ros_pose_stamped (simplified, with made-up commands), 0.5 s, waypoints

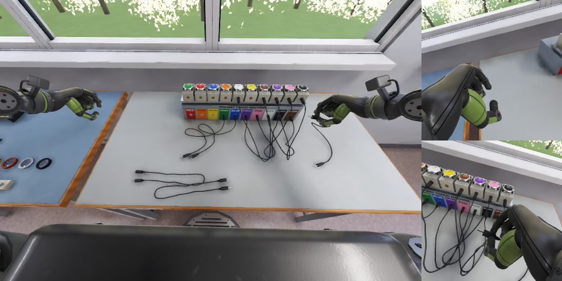R 434 -353 199, 3 41 -91, 99 -15 -3, 1, tips 18 35 105, 19 56 107, 7 45 63, -10 43 56, -22 42 51. L 465 418 192, 14 -40 -90, -98 -18 -8, 13, tips 17 -27 106, 17 -67 108, 7 -44 75, -10 -40 66, -21 -39 59. Base. Head 1 56. Camera 92 2 560, 57 1 -82, 2 -100 0
right_pose: {position: {x: 0.4338, y: -0.3533, z: 0.1992}, orientation: {x: -0.744, y: -0.635, z: -0.147, w: 0.147}}
right_gripper: {position: 0.0008}
right_thumb: {thumb_x: 0.0177, thumb_y: 0.0347, thumb_z: 0.1054}
right_index: {index_x: 0.0186, index_y: 0.0562, index_z: 0.1071}
right_middle: {middle_x: 0.0067, middle_y: 0.0449, middle_z: 0.0630}
right_ring: {ring_x: -0.0102, ring_y: 0.0430, ring_z: 0.0561}
right_little: {little_x: -0.0220, little_y: 0.0418, little_z: 0.0506}
left_pose: {position: {x: 0.4653, y: 0.4175, z: 0.1922}, orientation: {x: 0.745, y: -0.631, z: 0.189, w: 0.110}}
left_gripper: {position: 0.0132}
left_thumb: {thumb_x: 0.0171, thumb_y: -0.0272, thumb_z: 0.1065}
left_index: {index_x: 0.0174, index_y: -0.0670, index_z: 0.1077}
left_middle: {middle_x: 0.0065, middle_y: -0.0439, middle_z: 0.0745}
left_ring: {ring_x: -0.0098, ring_y: -0.0400, ring_z: 0.0664}
left_little: {little_x: -0.0211, little_y: -0.0386, little_z: 0.0593}
base: {forward: 0.0000, left: 0.0000, turn_left: 0.000}
head: {pan: 0.021, tilt: 0.970}

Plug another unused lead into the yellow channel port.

right_pose: {position: {x: 0.4533, y: -0.2518, z: 0.2383}, orientation: {x: -0.851, y: -0.482, z: -0.171, w: 0.115}}
right_gripper: {position: 0.0000}
right_thumb: {thumb_x: 0.0189, thumb_y: 0.0468, thumb_z: 0.0992}
right_index: {index_x: 0.0226, index_y: 0.0405, index_z: 0.0960}
right_middle: {middle_x: 0.0067, middle_y: 0.0450, middle_z: 0.0630}
right_ring: {ring_x: -0.0105, ring_y: 0.0424, ring_z: 0.0559}
right_little: {little_x: -0.0216, little_y: 0.0418, little_z: 0.0505}
left_pose: {position: {x: 0.4658, y: 0.4176, z: 0.1921}, orientation: {x: 0.745, y: -0.631, z: 0.189, w: 0.110}}
left_gripper: {position: 0.0134}
left_thumb: {thumb_x: 0.0172, thumb_y: -0.0270, thumb_z: 0.1065}
left_middle: {middle_x: 0.0065, middle_y: -0.0439, middle_z: 0.0747}
left_ring: {ring_x: -0.0099, ring_y: -0.0398, ring_z: 0.0663}
left_little: {little_x: -0.0209, little_y: -0.0386, little_z: 0.0593}
base: {forward: 0.0000, left: -0.0001, turn_left: 0.000}
